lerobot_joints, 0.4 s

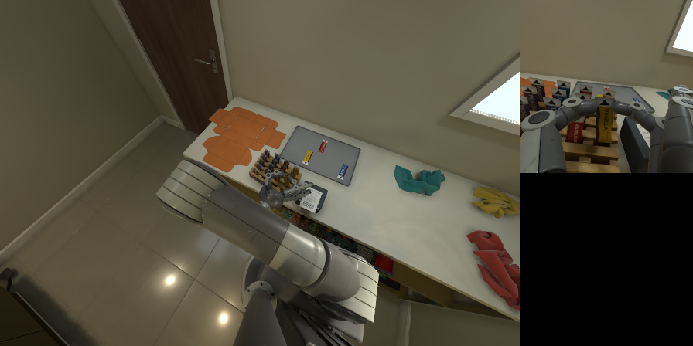R joints -89 60 -11 135 -115 93 -111, 402 227 961, 98 -21 -2, -21 -97 13, 23, tips 0 -27 158, 30 114 166, 0 20 160, -30 113 166. Torso joints 807. Base. Camera 0 184 1659, 45 21 -87, 41 -91 0
{"j1.pos": -89.4, "j2.pos": 60.2, "j3.pos": -11.4, "j4.pos": 135.0, "j5.pos": -114.8, "j6.pos": 93.1, "j7.pos": -111.1, "grip.pos": 15, "thumb_x.pos": 0.0, "thumb_y.pos": -26.6, "thumb_z.pos": 158.0, "index_x.pos": 30.3, "index_y.pos": 114.4, "index_z.pos": 165.7, "middle_x.pos": 0.0, "middle_y.pos": 19.5, "middle_z.pos": 160.3, "ring_x.pos": -30.3, "ring_y.pos": 112.9, "ring_z.pos": 165.8, "t1.pos": 806.8, "forward.pos": 0.0, "left.pos": 0.0, "turn_left.pos": 0.0}

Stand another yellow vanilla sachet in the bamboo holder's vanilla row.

{"j1.pos": -89.1, "j2.pos": 62.8, "j3.pos": -11.1, "j4.pos": 132.7, "j5.pos": -114.6, "j6.pos": 93.3, "j7.pos": -109.8, "grip.pos": 5, "thumb_x.pos": 0.0, "thumb_y.pos": -24.0, "thumb_z.pos": 156.9, "index_x.pos": 30.3, "index_y.pos": 118.6, "index_z.pos": 161.9, "middle_x.pos": 0.0, "middle_y.pos": 16.6, "middle_z.pos": 159.1, "ring_x.pos": -30.3, "ring_y.pos": 113.0, "ring_z.pos": 165.7, "t1.pos": 806.8, "forward.pos": 0.0, "left.pos": 0.0, "turn_left.pos": 0.0}
